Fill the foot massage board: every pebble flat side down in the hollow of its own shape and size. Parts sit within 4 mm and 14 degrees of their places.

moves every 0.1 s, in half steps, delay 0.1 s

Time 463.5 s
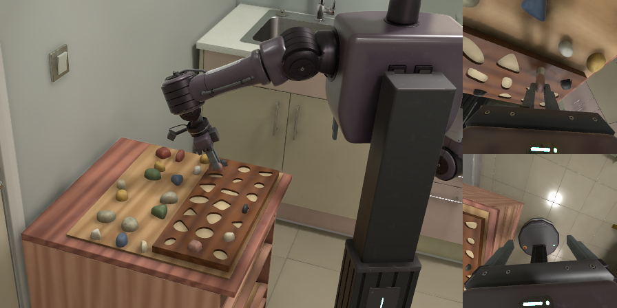C530 R609734686500600500600500510110e660711617 L505761678542591500501500600017e483668612

L504510499e502502509
L504522499e503504513
L503524500e505506514
L502520499
L502514499
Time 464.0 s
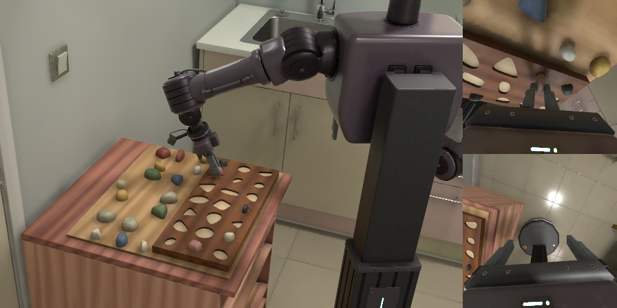C530 R609734686500600500600500510110e660711617 L505766679542591500501500600017e483669614

L503508498500498500510
L503502498500498500508
hold
hold
hold
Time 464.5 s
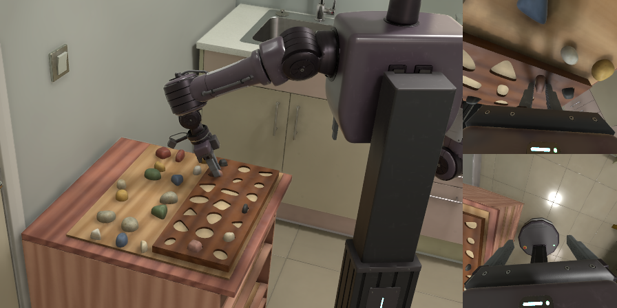C530 R610734686500600500600500510110e661711617 L506767678542591500500500600025e484670614

L500498497
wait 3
L502482499
L498468501501502502500
L481466515500508507500
L463470531500514513530e500488543
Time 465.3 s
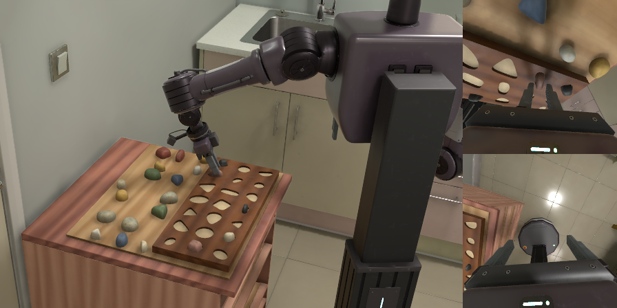C530 R609734686500600500600500510110e661711617 L505764679542591500501500600025e483668613

L445482547501524522500e506484564
L431496555503532528500e514490575
L425500557506536531500
L423500557508536534500
L421500558512538536500
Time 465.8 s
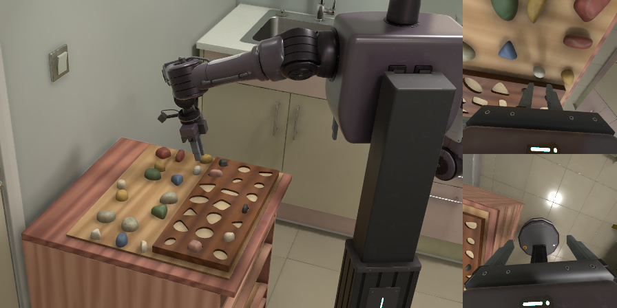C530 R609734686500600500600500510110e660711617 L487761694519598495528499596039e486665631

L421500561514538535500
L421500561516538533500
L422498560519538531500
L435502553519534528500
L449508542518530524500
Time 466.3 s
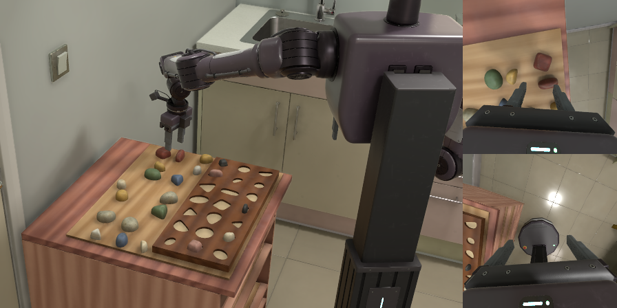C530 R610734686500600500600500510110e661711617 L467761709492599506557500582055e489663638

L468514524513524513500
L486518508505514504500
L498512501501506502500
hold
hold
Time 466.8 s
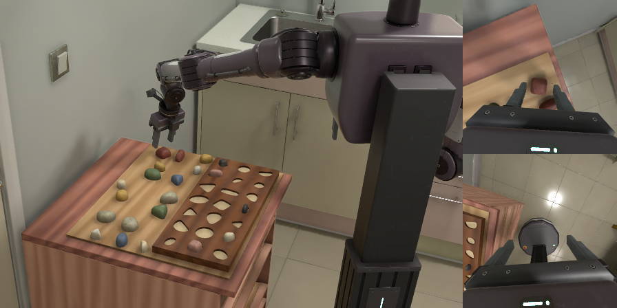C530 R609734686500600500600500510110e661711617 L459765716483597517571500570055e490665639

hold
hold
L503498498
hold
hold
L505496496
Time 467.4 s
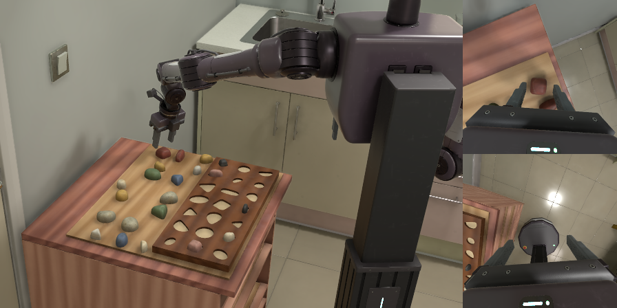C530 R609734686500600500600500510110e661711617 L459765716483597517571500570055e490665639

hold
hold
hold
L502512496
L502526496
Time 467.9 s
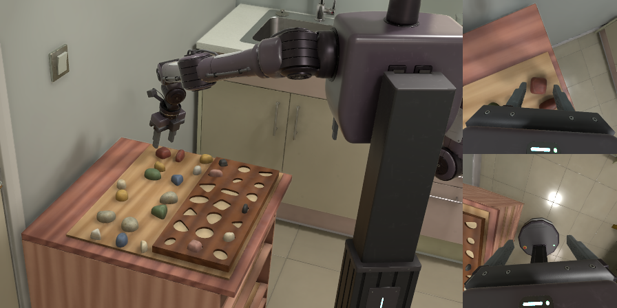C530 R609734686500600500600500510110e661711617 L459766716483597517571500570055e491665639

L502528496
L503522498
L503514498
L503508498500500500480
L502502496
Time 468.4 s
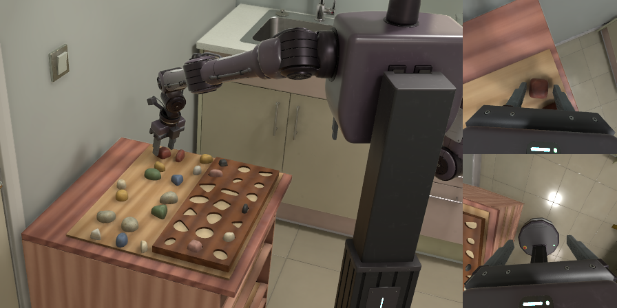C530 R609734686500600500600500510110e661711617 L459772716483597517571500570055e494668642

L503500498
hold
L503498498
hold
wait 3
L503480498
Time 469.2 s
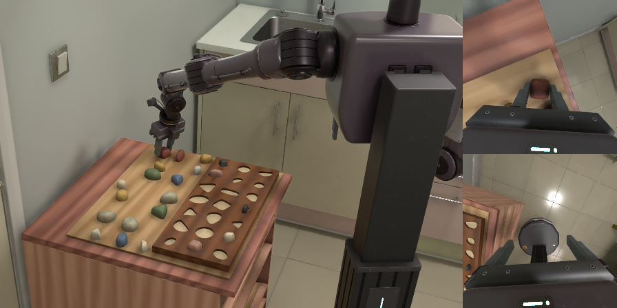C530 R610734686500600500600500510110e661711617 L459772716483597517571500570040e494668642

L504464495
L509446483
L523438467
L537448444
L551466425500498500500
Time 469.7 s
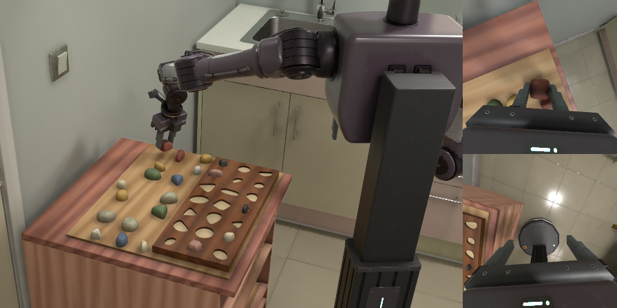C530 R609734686500600499600500510110e661711617 L462761711483597517571500570040e484661629

L558482418
L561494415
L561500415499498498500
L560500414
L560498414500498500500
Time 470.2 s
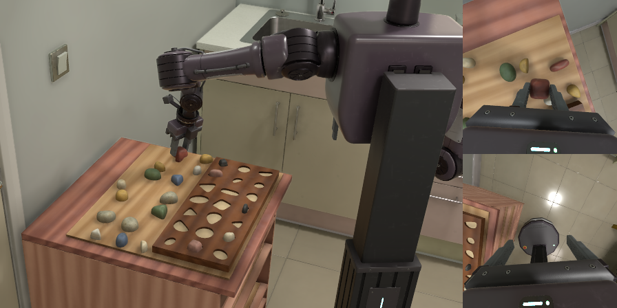C530 R610734686500600499600500510110e660711617 L477758688483597517570500571040e477652611

L558498415
L558498415500498500500
L558498415
L560500414499498498500
L558498415
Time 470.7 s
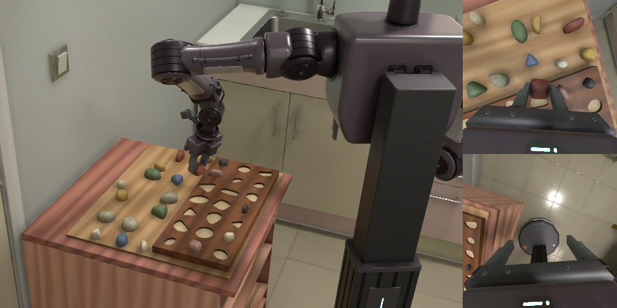C530 R610734686500600500600500510110e660711617 L492758665482597517569500572040e475642602

L558498415500498500500
L557500416
L550502427502498499500
L539504442
L526510462
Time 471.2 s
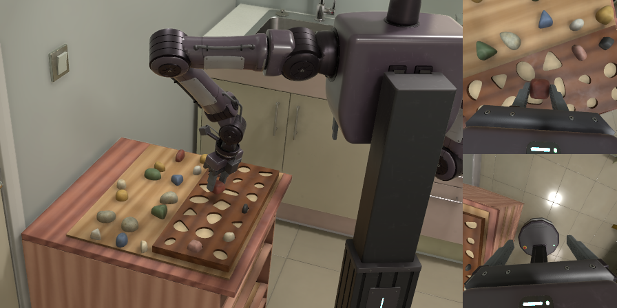C530 R610734686500600500600500510110e660711617 L506759643482597517567499574040e475636598

L514514479
L507510490
hold
hold
hold
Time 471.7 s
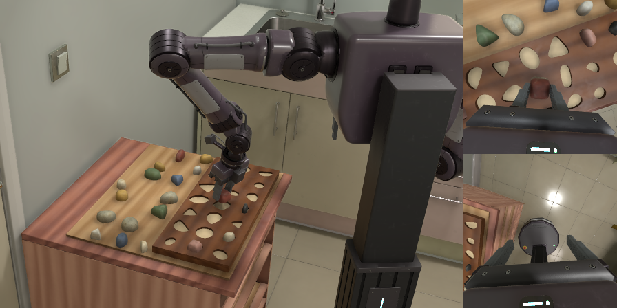C530 R609734686500600500600500510110e660711618 L509761639483597517568499574040e475637598

hold
hold
L501498502
hold
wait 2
L503510498
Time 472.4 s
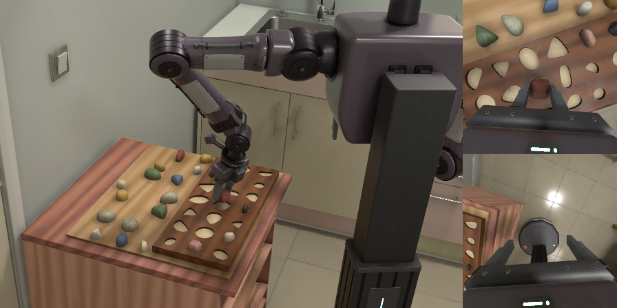C530 R609734686500600500600500510110e660711617 L509761640483597517568499574040e475637598

L503524498498502501500
L503526498
L503520498500502500500
L503514498
L502510499501500502510
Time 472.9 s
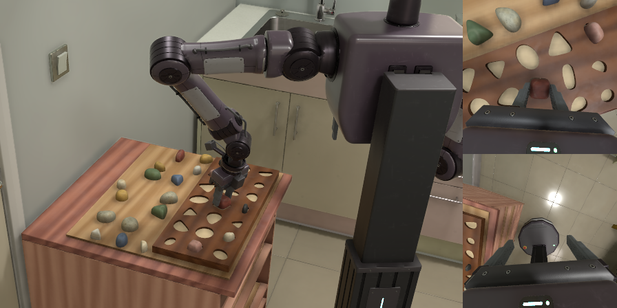C530 R609734686500600500600500510110e660711617 L509767639483597516569500573040e475642599

L502504499501500502508
hold
hold
hold
hold
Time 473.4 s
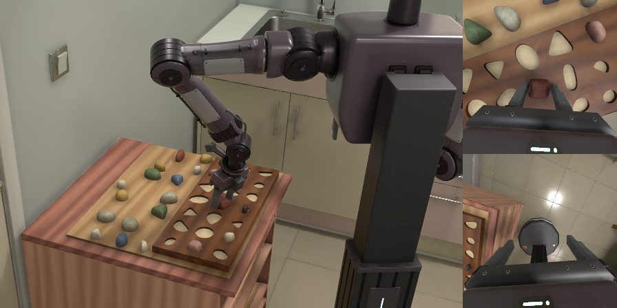C530 R610734686500600500600500510110e660711617 L509768640482597517569500573050e475643599

hold
hold
L503484498
L497468500
L475464507
L451468515500502500493
